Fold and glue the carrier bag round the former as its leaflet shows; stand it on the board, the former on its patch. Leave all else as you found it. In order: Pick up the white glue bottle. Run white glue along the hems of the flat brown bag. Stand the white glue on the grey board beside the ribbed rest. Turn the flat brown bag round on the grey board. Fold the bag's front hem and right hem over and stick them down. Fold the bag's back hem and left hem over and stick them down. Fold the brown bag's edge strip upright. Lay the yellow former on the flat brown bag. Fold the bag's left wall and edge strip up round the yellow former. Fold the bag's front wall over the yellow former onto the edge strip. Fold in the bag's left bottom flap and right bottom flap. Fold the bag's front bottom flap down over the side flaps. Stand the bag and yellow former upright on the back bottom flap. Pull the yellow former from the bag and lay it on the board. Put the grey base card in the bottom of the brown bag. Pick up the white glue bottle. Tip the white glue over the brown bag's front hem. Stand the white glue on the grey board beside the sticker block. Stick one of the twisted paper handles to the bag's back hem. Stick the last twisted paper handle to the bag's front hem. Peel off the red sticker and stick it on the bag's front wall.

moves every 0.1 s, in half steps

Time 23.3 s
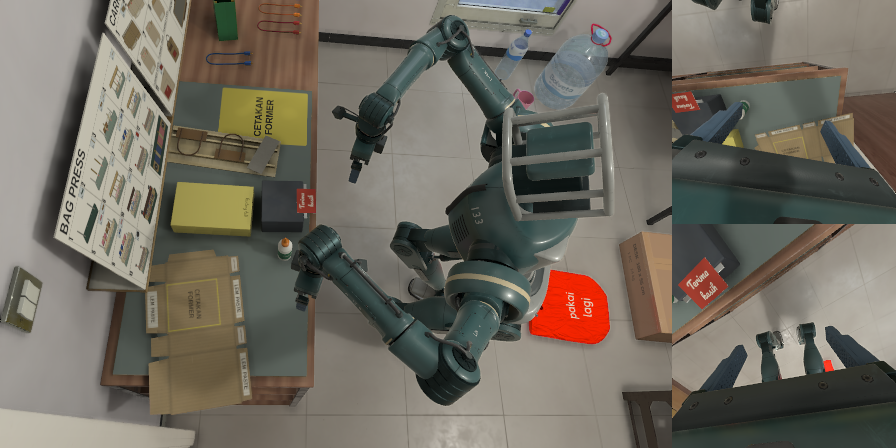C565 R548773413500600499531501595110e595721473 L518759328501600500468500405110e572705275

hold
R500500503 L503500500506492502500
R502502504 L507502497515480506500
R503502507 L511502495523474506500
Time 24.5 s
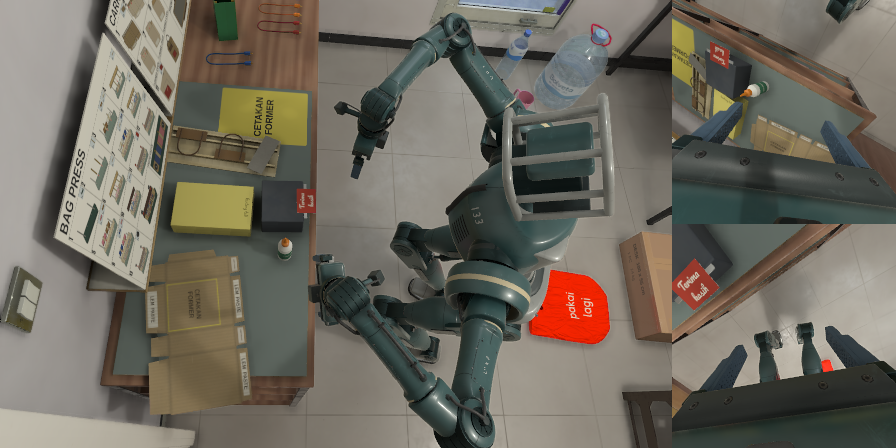C565 R550773417501600498531501595110e597722476 L524760326485591538517540410110e584724255

R505500506 L508506499527472497500
R505500506 L508506499527474497500
R504498505 L507506500525474496500
R505498503 L507508500526474494500
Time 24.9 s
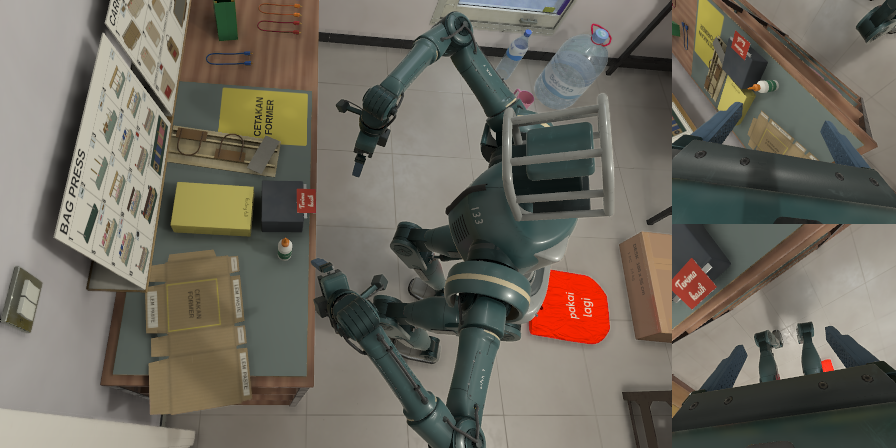C565 R551773418500600497532503595110e598723478 L525761326478583551535555424110e586741248

R507498505 L509510501529476493496
R507498505 L508510503530476492500
R505498503498500499500 L507510505529476491492
R507498505 L508510503527478490500
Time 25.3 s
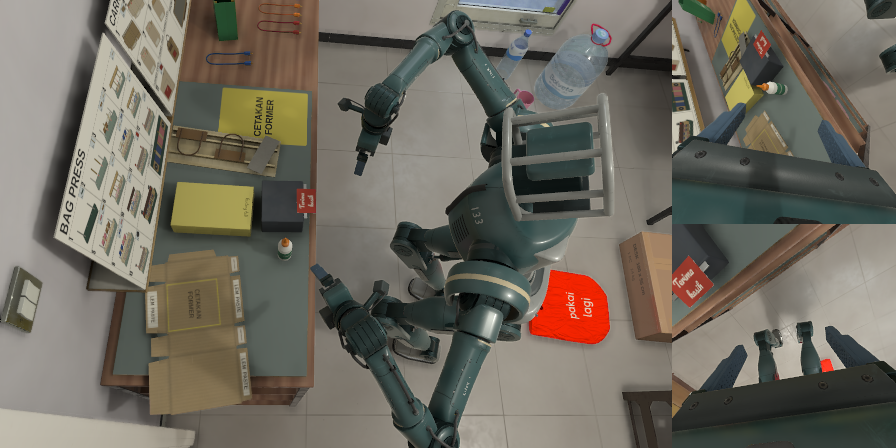C565 R552773419501600497531503595110e599722479 L527763327472572563550567445101e583767250

R507498505 L508512503529478491500
R508496503 L505512503530478489500
R508494503 L505512503531480487496
R508494503 L504512505529480486500
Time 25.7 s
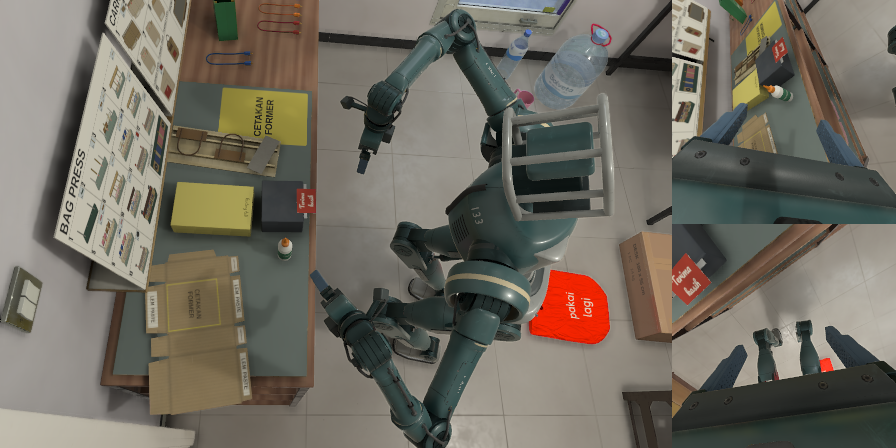C565 R554772419501600497531503595110e601722480 L528766327467560573563572469097e586785255

R508496503 L505516506529480486497
R509496501 L504516508529482486500
R509494501 L503516507531482487495
R507492500 L501518508530484485500
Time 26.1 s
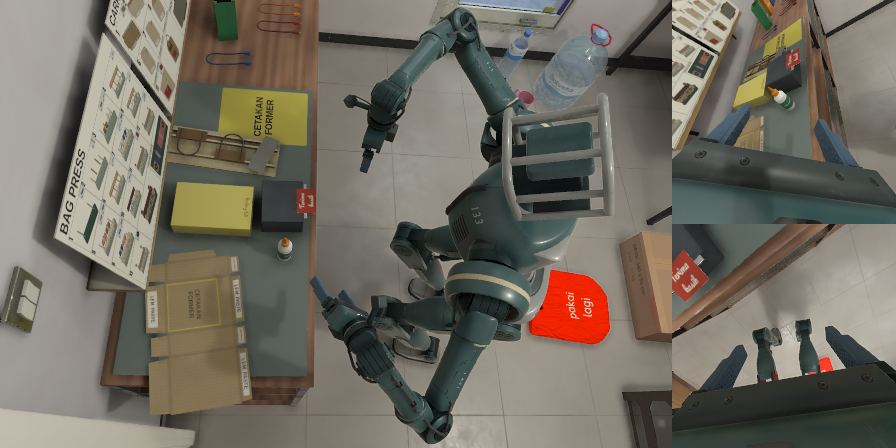C565 R555771420501600497532503595110e602722481 L529769329462547580572569494089e592799260

R508492499498500499500 L503520510531484483500
R508492499 L502520511530486485500
R511490498 L499520512530486485495
R511490498 L498522513531486483500
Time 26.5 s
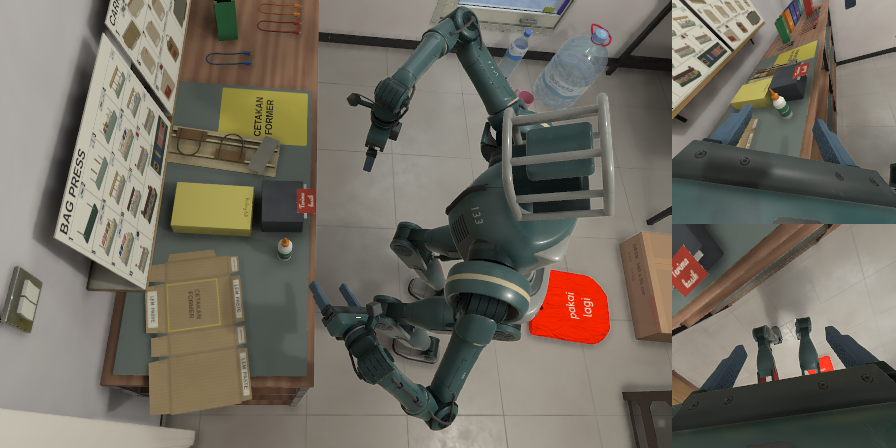C565 R557769419501600496531504595110e603721481 L529773331458533584579559517084e599809268

R512490496 L498524513533486481493
R511488495 L497528515531488480500
R512486494 L495530518530488482497
R512486494 L492532521530488482500
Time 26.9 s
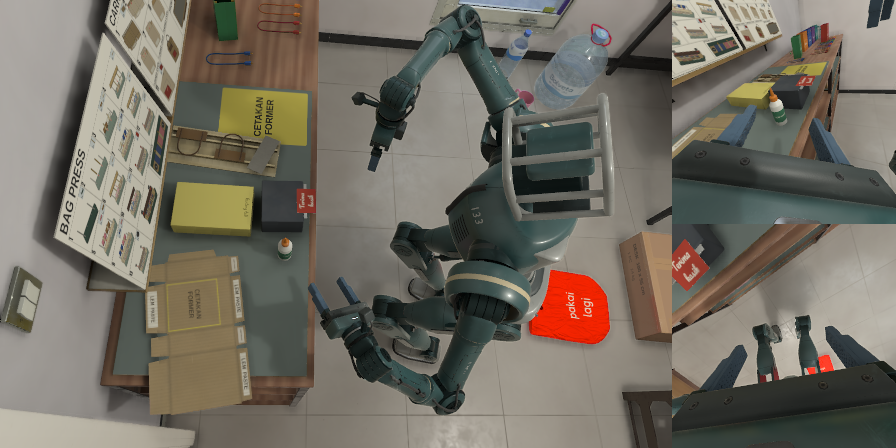C565 R560766418501600496532504595110e604720481 L528779334453519586583542536074e608818276

R513486492 L490534522531488480494
R514482488502500501500 L486536527531488480500
R515480486 L481540531531488480500
R515478481e502478487 L475544536529486479500
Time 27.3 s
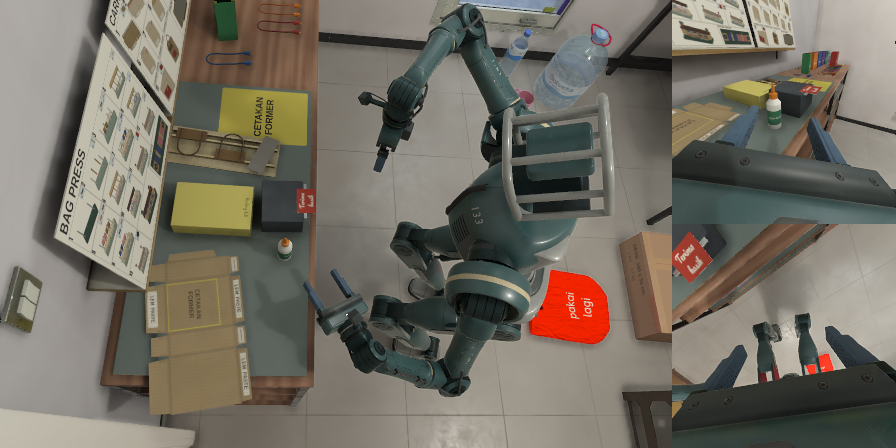C565 R563762416501600497531503595110e604718480 L525787340447507585584520551068e615824287

R514474476501500498500 L466550545526484477500
R513472470503500500500 L457550551519482479500
R510474468 L451546553513480485497
R508478471503500502500 L452534547505480489500
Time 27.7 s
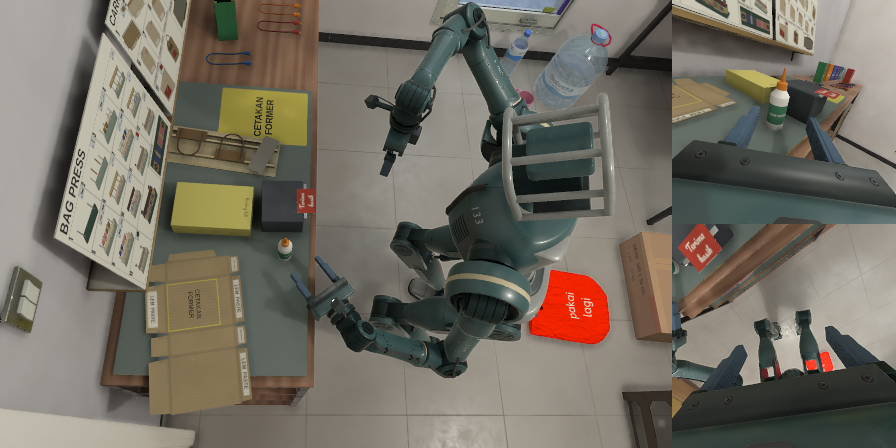C565 R565757410501600498531502595110e603713476 L516797351437503577577501563065e617829300

R506482475 L459522537499482492500
R503490482 L472512522496488495500
R499496492
hold
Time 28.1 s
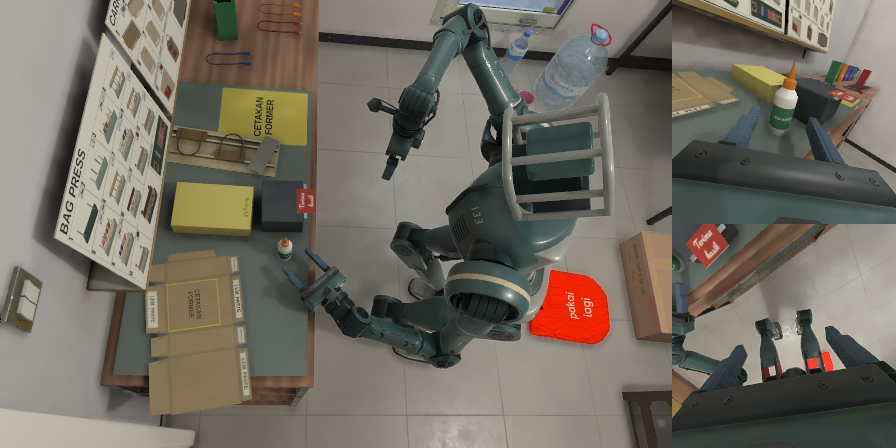C565 R566755407500600499531501595110e602711473 L511799355432506573573500569065e614830306

L500500500
L500500500500500500496
L490502510
L476504524500500500494
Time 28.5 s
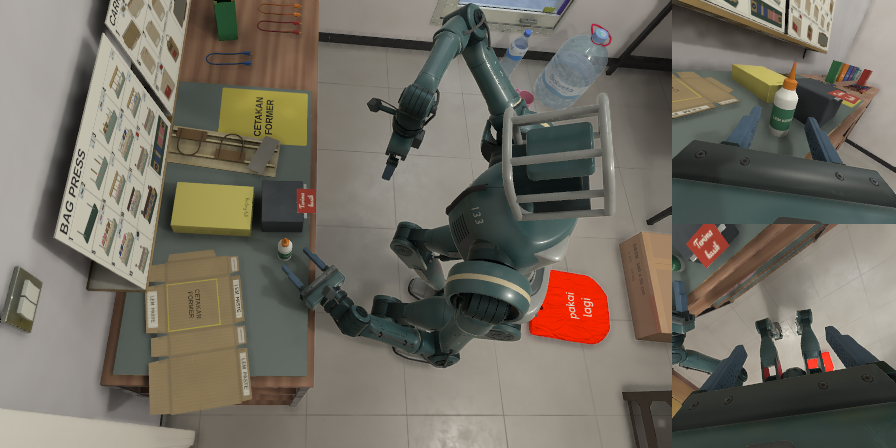C565 R566755407500600499531501595110e602711473 L509800356431506573573500569058e613830307

L465504536
L462504540500500500496
L464504541
L465504539
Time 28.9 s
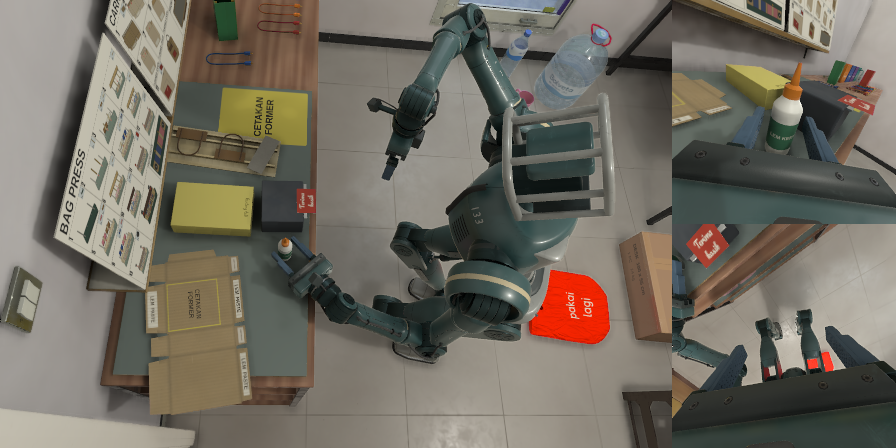C565 R566755407500600499531501595110e602711473 L502801364432506573573500569054e606830312

L472504529
hold
hold
hold
L500500500500498500495
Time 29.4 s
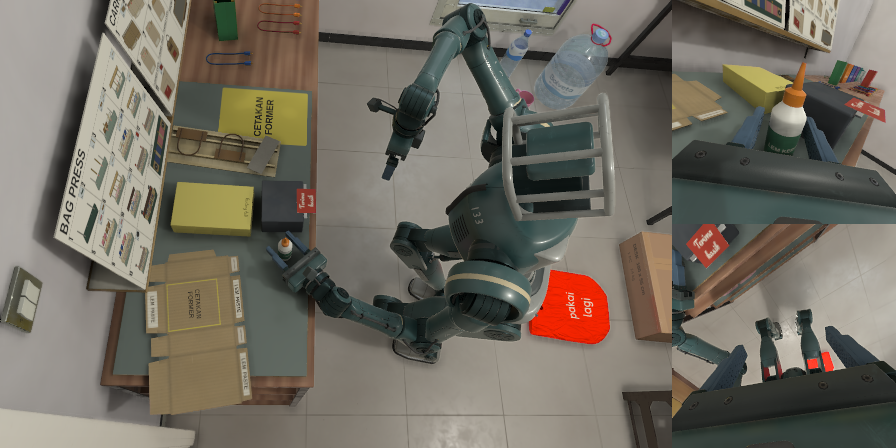C565 R566755407500600499531501595110e602711473 L499801367432506573573500569054e603830315

hold
L500500500500500500500
L500500500500500500495
hold
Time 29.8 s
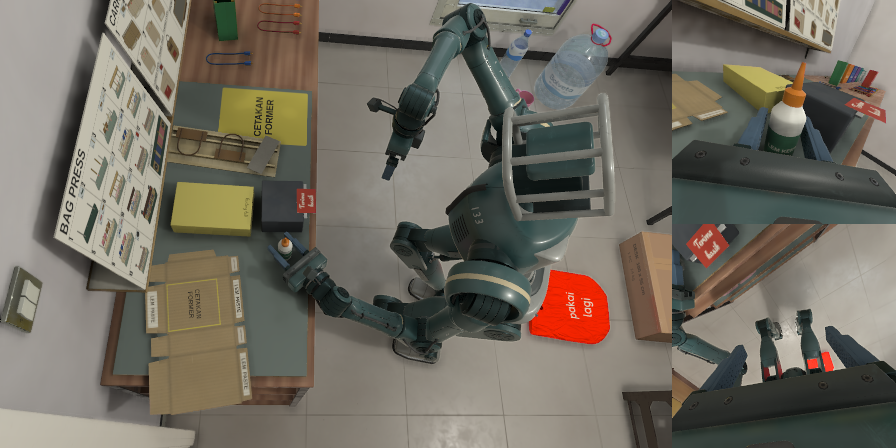C565 R566755407500600499531501595110e602711473 L499801367431506572572500569044e603830315

L500500500500500500495
hold
L500500500500500500495
hold
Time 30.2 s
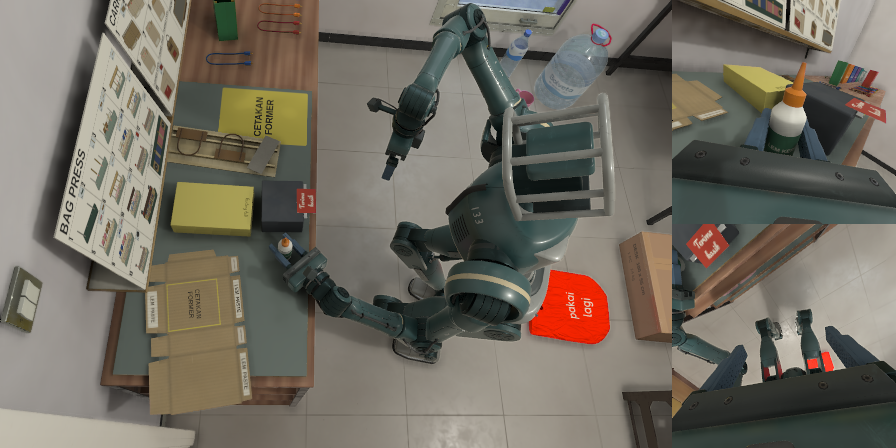C565 R566755407500600499531501595110e602711473 L499801367431506572572500569035e603830315

L500500500500500500495
hold
L500500500500500500495
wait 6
L500480500
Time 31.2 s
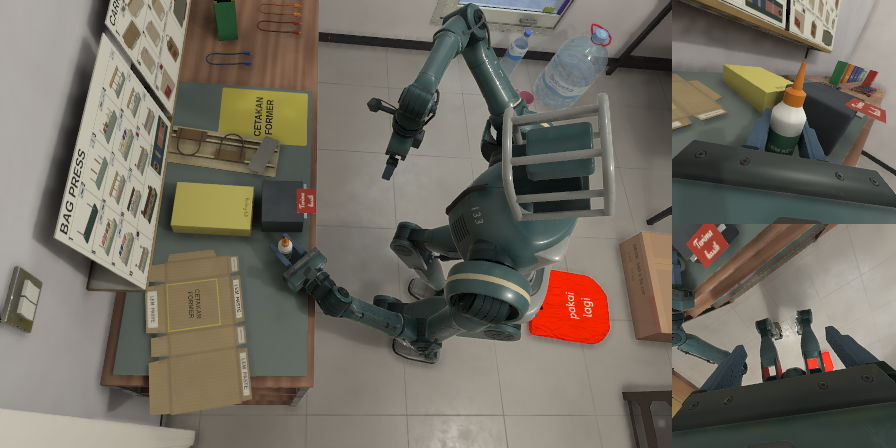C565 R566755407500600499531501595110e602711473 L499801367431506572572500569034e603830315

R502500501501500498500 L501462496497500500500
R501498506502500497500 L504458473487496508500
R500494510503500495500 L507468451476492517500
R500494510503500495500 L502472441471492521500
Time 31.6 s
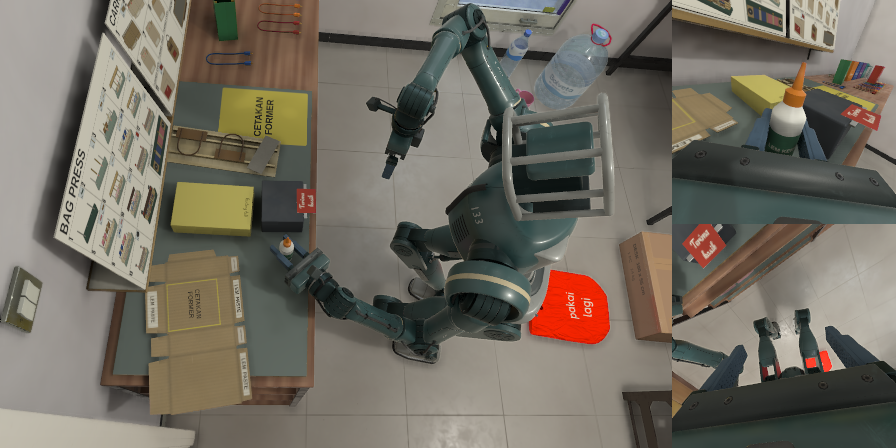C565 R566755408502600500531499595110e602711473 L500794362429509569570510571034e600830313

R500494510503500495500 L496476439471490521500
R499496509503500495500 L486478439471490521500
R500496510503500495500 L478480441469490520500
R500496507503500495500 L471480443469490520500
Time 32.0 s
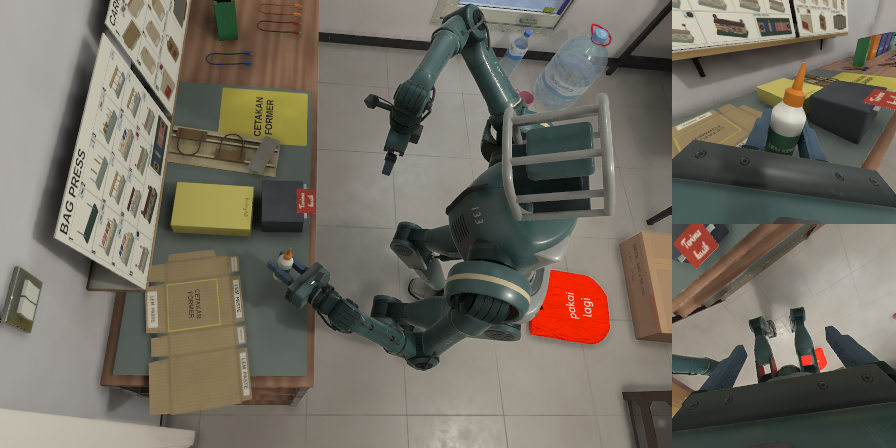C565 R566754410506600503531496595110e602711472 L497789349423512562562536570034e598828303

R500496507 L466484444467488519500
R501498506502500497500 L460486445467488519500
R501498506 L455486446467488519500
R499498504501500498500 L452488450469490517500
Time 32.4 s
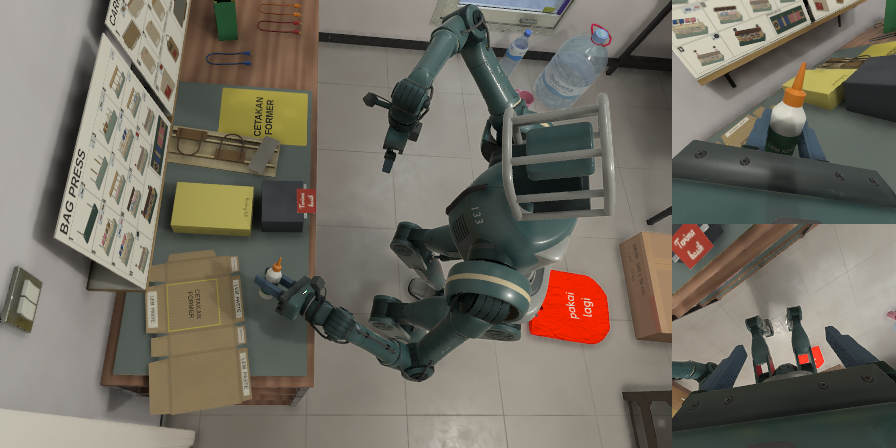C565 R566753411508600504531494595110e602711472 L489786338416515553550559563034e592824296

R499498504501500498500 L450490450469490517500
L447492453467488516500
R500500500501500498500 L443494455467488516500e468476473
L441494459466488513500
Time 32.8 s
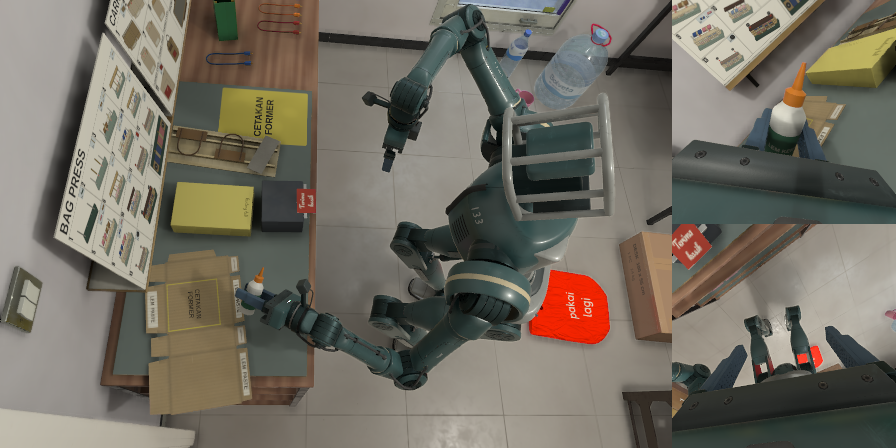C565 R566753412509599505531493595110e601711472 L478784328411516542538578550034e585819290

L440496460466488513500
L442498464466488513500
L441500466465488512500
L440500468466488510500
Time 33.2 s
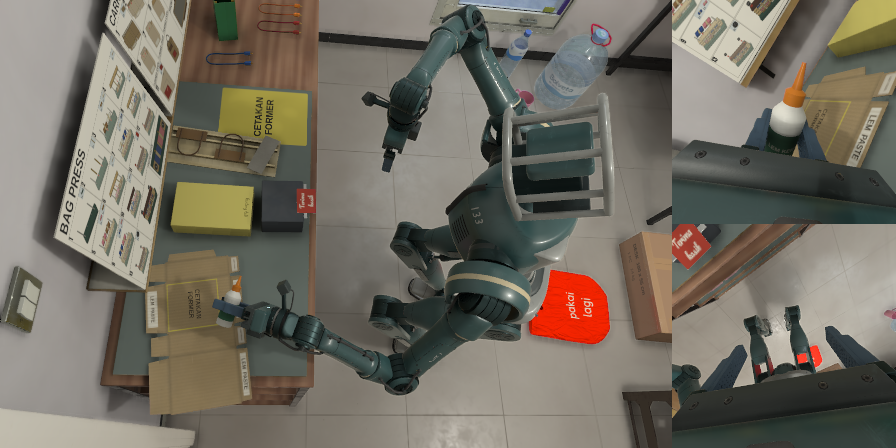C565 R566753412509599505531492595110e601711472 L466784320406517530527591531034e578814287

L439502469464488509500
R501500498499500502500 L440504475465488508500
R500502497 L440504478464488506500
R500502497499500502500 L441504480464488506500
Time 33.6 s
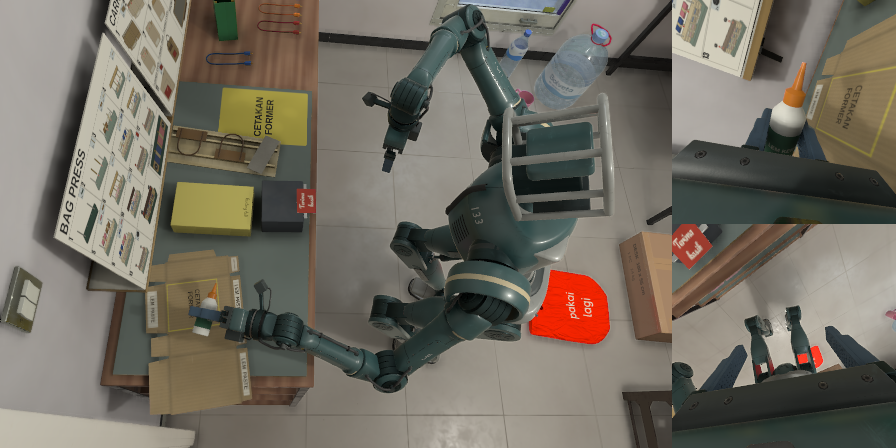C565 R566753411508600505531493595110e601711472 L453785315403518518520598509034e570810289

R500502497499500502500 L442506481465488505500
R501502496 L444508485466488503500e462478520
R501502496498500503500 L445510488464486502500e461476524
R499502494 L447510492463486501500
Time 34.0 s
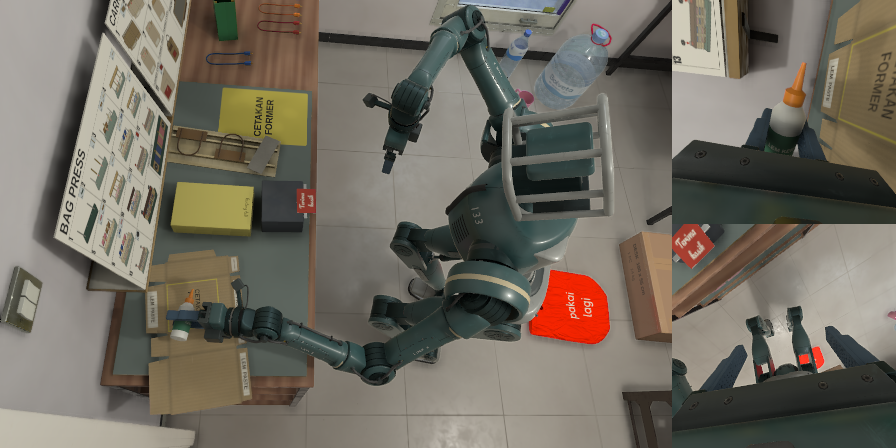C565 R566753410507600504531494595110e602711472 L441786311402518504518597485034e562805293

R501502496498500503500 L449510496464488499500
R500504493 L450512499465488498500
R499504494498500503500e504494501 L451514500465488498500
R499504494498500503500 L454516507465488495500
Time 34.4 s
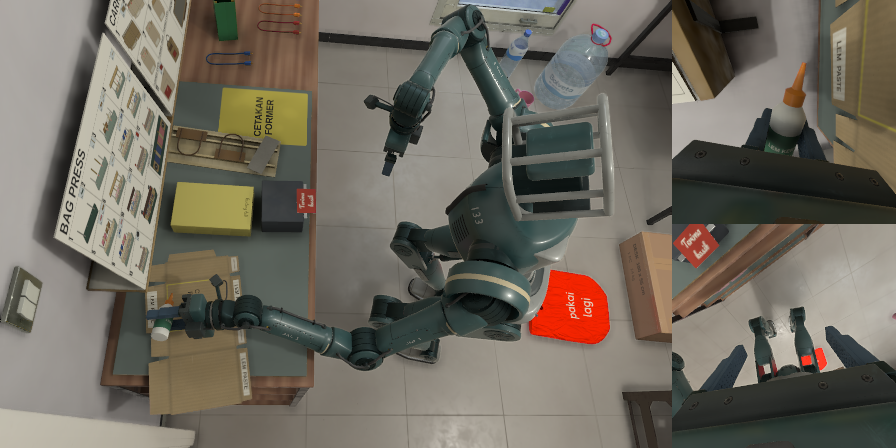C565 R566754409505600502531496595110e602711472 L430789310402519491521590462034e554799301

R502502494498500503500 L457516509465486495500
R500504493498500503500 L460516511466486493500
R499504492497500505500 L461518514467488491500
R500504493497500505500 L464516516468488490500
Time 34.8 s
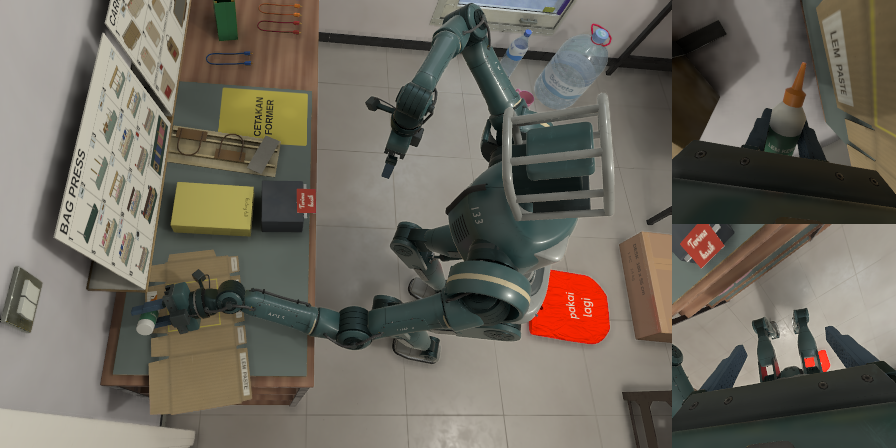C565 R566755408502600501531499595110e602710472 L421793312405520477530576443034e546791312

R502502494498500503500 L471516517471488489500
R501502496 L485510511480492493500
L495504504492498497500
hold
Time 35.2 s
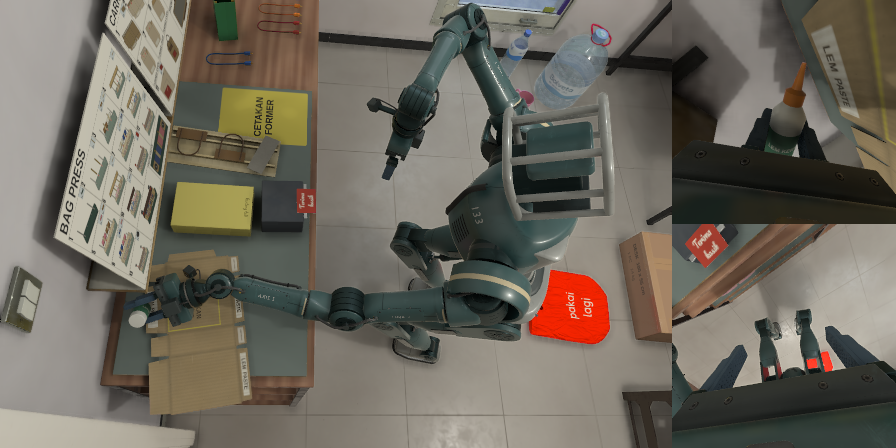C565 R566755407500600500531500595110e602710472 L417795315407521469537566434034e542783320

hold
L500508500
L500518500
L499522502498500499500
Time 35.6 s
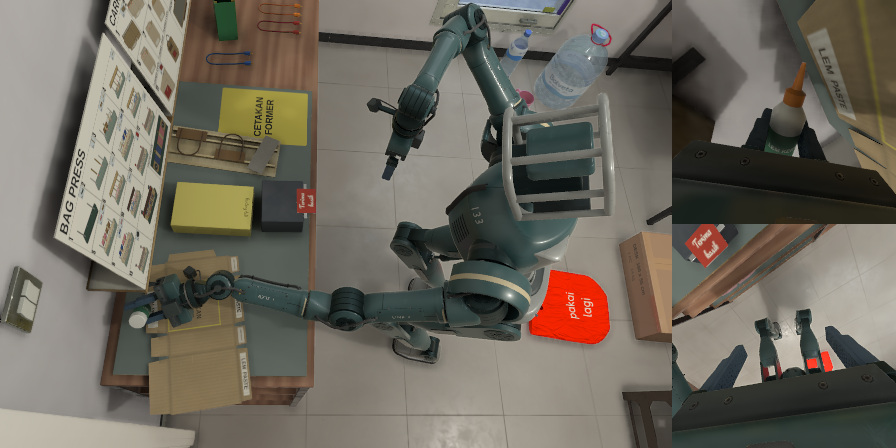C565 R566755407501600500531500595110e602710472 L417797315407521469537566434034e542783320

L498520499
L502512487
L504504473
L504500466
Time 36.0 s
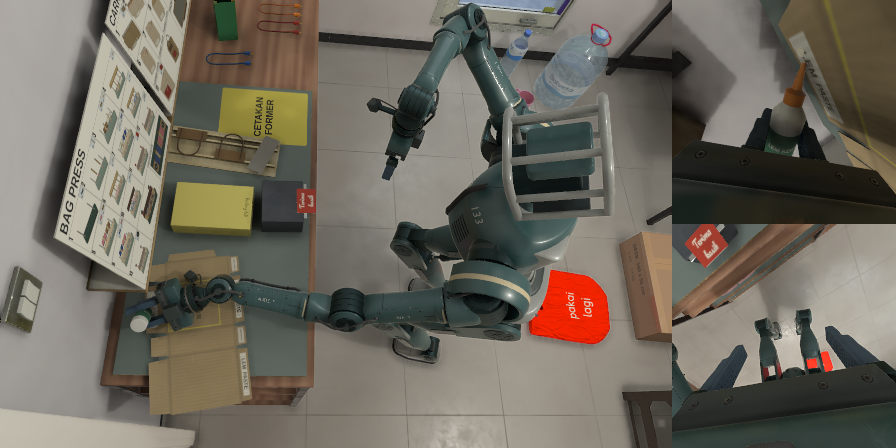C565 R566755407501600500531500595110e602710472 L417799312407521469537565434034e542784319

L506498467500502500500
L506500467
L506500467
L506500467
